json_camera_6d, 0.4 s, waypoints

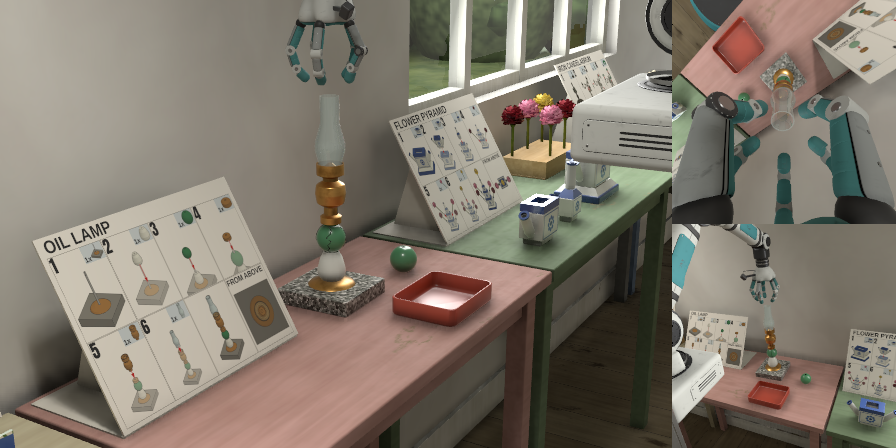R -14 -266 1756, 1 96 29, -83 -15 54, 67, tips 0 -43 146, 38 -12 146, 24 33 146, -24 33 146, -38 -12 146. Camera 687, -1 -96 -29
{"arm": {"position": [-0.014, -0.266, 1.756], "rotation": [-0.560, 0.248, -0.791, -0.829, -0.155, 0.538], "gripper": 0.067, "thumb": [0.000, -0.043, 0.146], "index": [0.038, -0.012, 0.146], "middle": [0.024, 0.033, 0.146], "ring": [-0.024, 0.033, 0.146], "little": [-0.038, -0.012, 0.146]}}

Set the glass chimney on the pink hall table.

{"arm": {"position": [-0.012, -0.268, 1.756], "rotation": [-0.560, 0.248, -0.791, -0.829, -0.155, 0.538], "gripper": 0.072, "thumb": [0.000, -0.044, 0.146], "index": [0.042, -0.014, 0.146], "middle": [0.026, 0.036, 0.146], "ring": [-0.026, 0.036, 0.146], "little": [-0.042, -0.014, 0.146]}}
